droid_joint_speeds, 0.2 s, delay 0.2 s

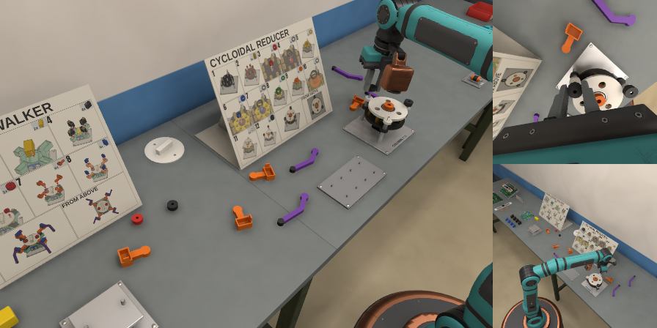R joints 4 3 94 0 84 -165, 685 -46 126, -1 0 -100, -34 -94 1, 24. Base. Camera -38 772 741, 63 -36 -69, -43 -90 7

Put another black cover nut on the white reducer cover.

[0.00, 0.00, 0.01, 0.00, -0.01, 0.00, 1.00, 0.000, 0.000, 0.00]
